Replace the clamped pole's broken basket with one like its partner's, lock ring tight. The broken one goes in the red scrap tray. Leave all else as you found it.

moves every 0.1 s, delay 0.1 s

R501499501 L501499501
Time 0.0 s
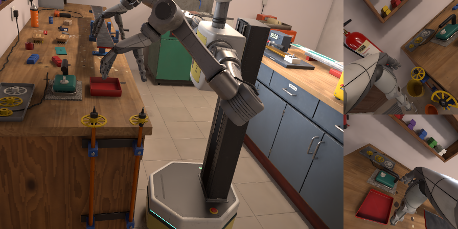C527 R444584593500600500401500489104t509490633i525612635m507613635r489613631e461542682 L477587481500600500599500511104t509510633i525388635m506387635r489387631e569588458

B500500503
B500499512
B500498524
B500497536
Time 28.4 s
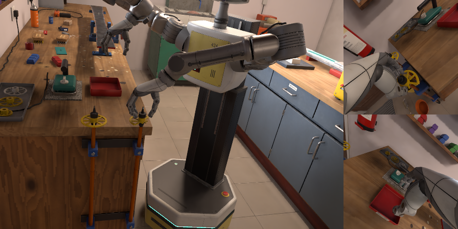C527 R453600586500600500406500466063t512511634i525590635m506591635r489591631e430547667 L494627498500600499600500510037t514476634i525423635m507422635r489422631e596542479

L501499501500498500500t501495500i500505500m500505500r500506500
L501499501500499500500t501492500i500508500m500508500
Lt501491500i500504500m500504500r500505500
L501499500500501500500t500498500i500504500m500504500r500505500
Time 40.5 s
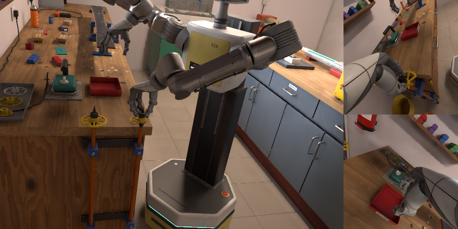C527 R453600586500600500406500466063t512511634i525590635m506591635r489591631e430547667 L494626498501600501582500443018t516467634i526433635m507431635r489437631e592542480

Lt499485495i498509497m499505498
Lt499492498i499505499m500503499
L501499500500501500500t500498500i500501500m500501500r500499500
L501499500500505500500t500501500i501500500m501500500
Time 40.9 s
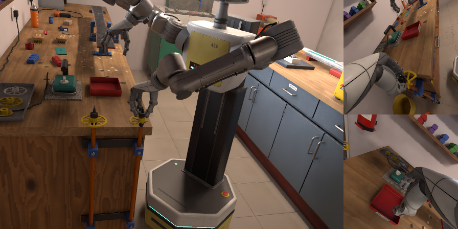C527 R453600586500600500406500466063t512511634i525590635m506591635r489591631e430547667 L494626498500600500583500444019t516467634i525433635m506431635r489438631e593542480

L501500500500516500500i500500499m500499500r500498500
L501500500500528500500t500500499i500499499r500498500
L501500500500542500500t500501500m500499500r500498500
L501499500500550500500t500503500i500497500m500496500r500496500
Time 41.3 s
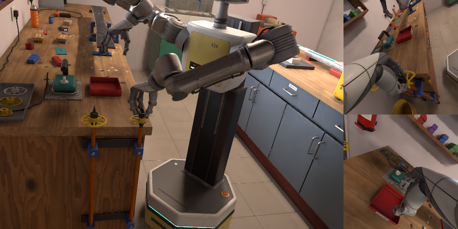C527 R453600586500600500406500466063t512511634i525590635m506591635r489591631e430547667 L494626498500600500569500428022t515469634i526431635m507430636r489436631e590547479

L501500500500555500500t499507500i499492500m500492499r500490500
L500499500499556500500r500488500
L500499501499556499500m500497500e444509522
L500499501499555499500i500499500
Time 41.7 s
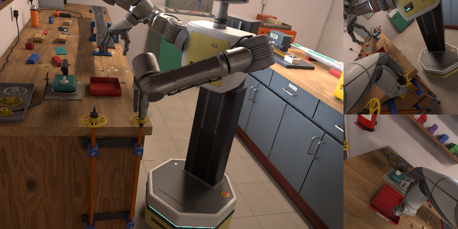C527 R453600586500600500406500466063t512511634i525590635m506591635r489591631e430547667 L494626497499600500501500400035t514474634i525424635m507423635r489426631e573555481

L500499501499555499500
L501499501499555499500
R502499500 L501499501498555499500
L501499501498556500500
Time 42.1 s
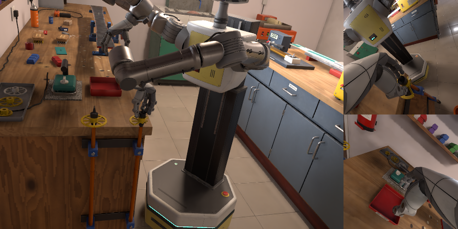C527 R453600586500600500406500466063t512511634i525590635m506591635r489591631e430547667 L494626498499600501424500435037t514476634i525423635m507422635r489422631e552556492

L501498501498555500500e480482522
L501498501499556499500
L501499500499555499500
L501499500499555500500
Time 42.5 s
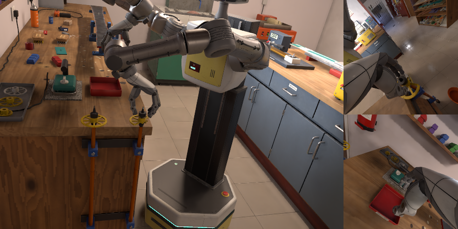C527 R453600587500600500406500466063t512511634i525590635m506591635r489591631e430547667 L494626498500600501400500498037t514476634i525423635m507422635r489422631e547550497

L501498500499555501500
L501498501499556501500e513473503
L502498501499555501500
L502498501499555500500
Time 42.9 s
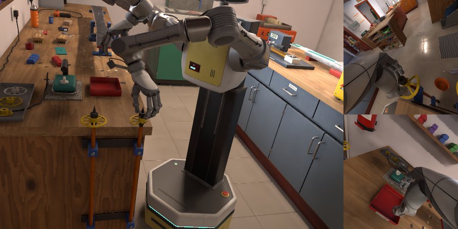C527 R453600586500600500406500466063t512511634i525590635m506591635r489591631e430547667 L493626498500600500435500576037t514476634i525423635m507422635r489422631e553537499

L502499501500555500500
L501499500500555500500
L502499500500554501500e539491482
L502499500500554501500
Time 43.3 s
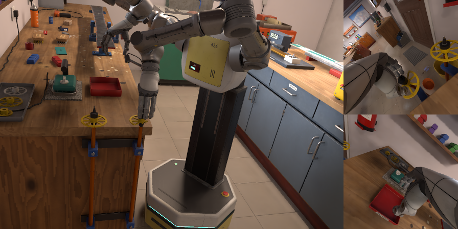C527 R453600586500600500406500466063t512511634i525590635m506591635r489591631e430547667 L493626498501600500498500600037t514476634i525423635m507422635r489422631e563532495

L503499501500555501500
L503499500501554500500
L503499500501552500500e545513479
L502500499501549501500
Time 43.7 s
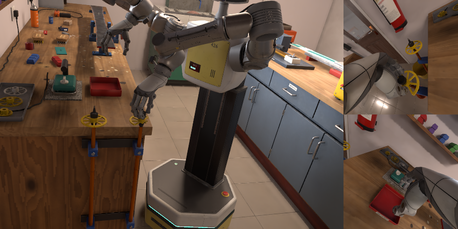C527 R453600587500600500406500466063t512511634i525590635m506591635r489591631e430547667 L494626499501600499570500572037t514476634i525423635m507422635r489422631e581532487

L502499499501542501500
L501499498502533501500
L500499498502519501500
hold
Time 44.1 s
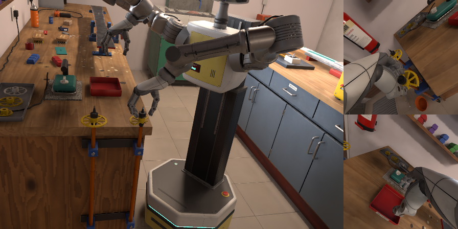C527 R453600586500600500406500466063t512511634i525590635m506591635r489591631e430547667 L494626498501600499598499519037t514476634i525423635m507422635r489422631e595539481

L501499500
L501499501
Lt500499500i500501500m500502500r500502500
Lt501496500i500504500m500505500r500506500
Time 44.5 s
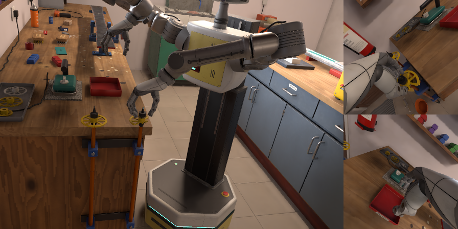C527 R453600586500600500406500466063t512511634i525590635m506591635r489591631e430547667 L494626498500600500599500513037t514476634i525423635m507422635r489422631e596542480

L501499500500499501500t501492500i500507500m500508500r500509500
L501499501t501491500i500509500m500505500r500505500
L501499501500501500500t500497500i500504500m500505500r500505500
Lt500501500i500504500m500504500
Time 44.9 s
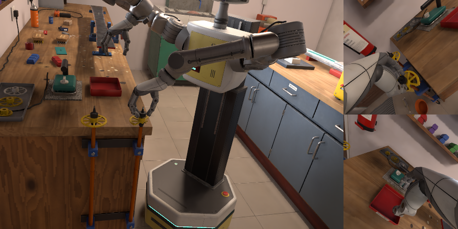C527 R453600586500600500406500466063t512511634i525590635m506591635r489591631e430547667 L494626498500600500599500514022t515468634i525431635m507429635r489430631e596542480

Lt501485495i499508497m499505498r500505500
Lt503469488i497517494m499509496
L502499501500498500500t503471489i498515494
L502499501500487500500t502473490m500509497r500502500
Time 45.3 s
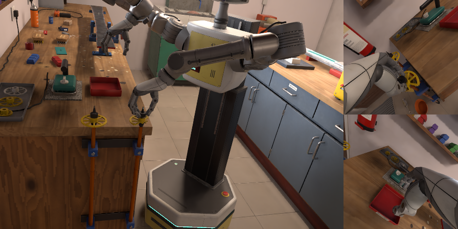C527 R453600586500600500406500466063t512511634i525590635m506591635r489591631e430547667 L494626498500600500599500513018t516466633i525433635m506431635r489435632e596542480

L501499501500475500500t502475491i498515495
L501499501500462499500t501477492i498514496e473479514
L501499501499452499500t501478492
L500499501499447500500t501478492i498515495m500510496
